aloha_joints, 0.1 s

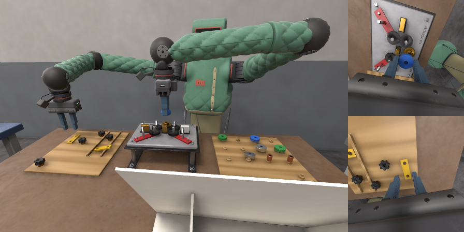R joints 116 66 -118 94 100 -86 11, 780 -546 64, 0 0 -100, 24 -97 0, 32. L joints 112 15 -101 94 -69 84 -6, 737 -126 157, -1 1 -100, -99 -15 0, 37. Torso joints 532. Camera 1300 44 376, -90 -22 -38, -23 97 -1
[1.958, 0.269, -1.759, 1.634, -1.206, 1.475, -0.112, 0.34, 2.031, 1.149, -2.051, 1.643, 1.744, -1.497, 0.200, 0.29, 0.532]

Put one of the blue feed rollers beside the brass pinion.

[1.943, 0.212, -1.762, 1.571, -1.214, 1.465, -0.119, 0.25, 2.033, 1.149, -2.050, 1.645, 1.744, -1.499, 0.201, 0.29, 0.531]
